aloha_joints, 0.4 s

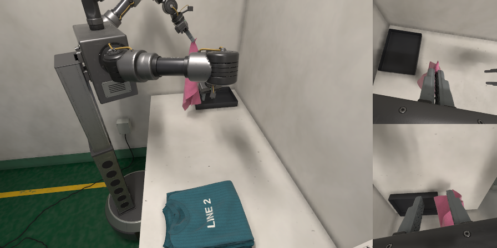R joints 99 51 -108 118 -53 0 79, 495 -230 333, 16 39 -90, -97 23 -7, 41. L joints 125 15 -97 110 -71 -1 -19, 551 31 574, 53 -22 -82, -45 -89 -5, 4. Torso joints 926. Base. Camera -47 -1000 875, 36 70 -61, 88 -48 -3
[2.189, 0.260, -1.688, 1.920, -1.230, -0.017, -0.330, 0.03, 1.721, 0.894, -1.880, 2.062, -0.918, 0.008, 1.375, 0.37, 0.926, 0.000, 0.000, 0.000]

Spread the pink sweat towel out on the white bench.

[2.189, 0.260, -1.688, 1.920, -1.231, -0.017, -0.329, 0.00, 1.721, 0.895, -1.880, 2.062, -0.918, 0.008, 1.375, 0.37, 0.926, 0.000, 0.000, 0.000]
